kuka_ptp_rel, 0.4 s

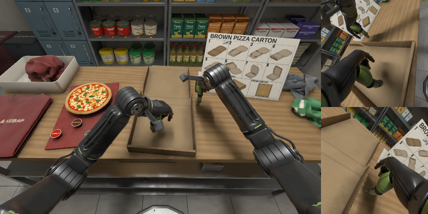R joints 45 21 -34 89 20 -86 35, 600 -176 85, -1 0 -100, 100 -8 -1, 46, tips 15 5 125, 15 88 125, 7 43 75, -10 40 66, -22 39 59. L joints 34 12 -38 111 34 -89 3, 441 -6 83, 0 0 -100, -65 76 0, 45, tips 15 -6 125, 15 -88 125, 6 -43 74, -10 -41 66, -21 -39 60. Torso joints 430. Base. Head 0 49. Camera 102 -1 576, 66 0 -75, 0 -100 0

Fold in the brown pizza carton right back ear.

R: PTP_REL {A1 -1.62, A2 -0.17, A3 -0.43, A4 -1.10, A5 -0.99, A6 2.48, A7 0.22}
R: GRIP(46.0)
L: PTP_REL {A1 -2.14, A2 0.82, A3 -0.79, A4 -1.51, A5 -0.69, A6 3.53, A7 -1.66}
